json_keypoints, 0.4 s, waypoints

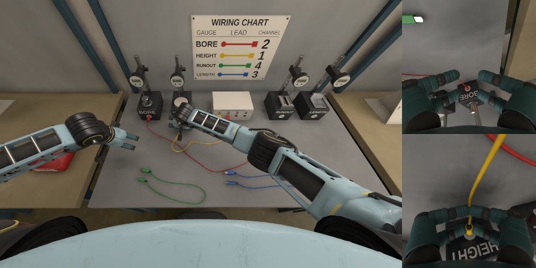R 564 105 16, 43 20 -88, 3 97 24, 0, tips 19 -5 107, 19 5 107, -19 11 108, -19 -11 108. L 421 311 112, 40 7 -91, 26 95 19, 26, tips 19 21 109, 19 -21 109, -19 -21 109, -19 21 109. Base. Head 0 57. Camera 121 2 619, 54 0 -84, 0 -100 0
{"right": {"points": [512.4, 80.5, 121.7, 563.3, 95.1, 13.5, 563.9, 114.6, 18.3], "thumb": [18.5, -4.7, 107.3], "index": [18.6, 5.2, 106.7], "middle": [-18.6, 11.2, 108.0], "ring": [-18.6, -10.5, 107.5]}, "left": {"points": [372.4, 302.3, 221.2, 427.0, 332.5, 116.1, 414.9, 289.0, 107.4], "thumb": [18.6, 20.9, 109.2], "index": [18.6, -21.3, 109.4], "middle": [-18.6, -20.8, 109.1], "ring": [-18.6, 20.8, 109.3]}, "base": [0.0, 0.0, 0.000], "head": [-0.002, 0.999]}

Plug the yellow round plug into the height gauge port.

{"right": {"points": [518.8, 80.6, 121.8, 569.2, 95.1, 13.5, 570.0, 114.5, 18.3], "thumb": [18.6, 6.8, 97.4], "index": [18.6, -11.7, 90.2], "middle": [-18.6, -7.9, 90.0], "ring": [-18.6, 7.8, 89.8]}, "left": {"points": [373.6, 303.3, 221.3, 428.3, 333.1, 116.2, 416.2, 289.5, 107.6], "thumb": [18.6, 21.5, 109.0], "middle": [-18.6, -20.9, 109.5], "ring": [-18.6, 21.1, 109.4]}, "base": [0.1, 1.0, 0.000], "head": [-0.004, 0.998]}
